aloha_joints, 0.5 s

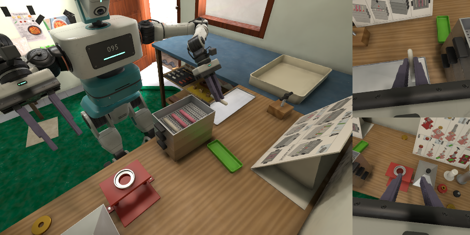R joints 62 72 -22 131 -100 97 42, 449 -316 271, 66 7 -74, 10 -99 0, 52. L joints 80 70 -79 127 -124 71 58, 517 275 113, 63 -4 -77, -7 -100 0, 15. Torso joints 268. Base. Camera 858 -307 600, -54 49 -68, 69 72 -3
[1.397, 1.222, -1.372, 2.219, -2.161, 1.231, 1.008, 0.11, 1.084, 1.264, -0.381, 2.288, -1.747, 1.699, 0.740, 0.40, 0.268, 0.000, 0.000, 0.000]

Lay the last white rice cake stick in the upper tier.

[1.634, 0.934, -1.312, 2.175, -1.985, 1.508, 1.120, 0.11, 1.092, 1.259, -0.382, 2.283, -1.745, 1.707, 0.739, 0.40, 0.266, 0.000, 0.000, 0.000]
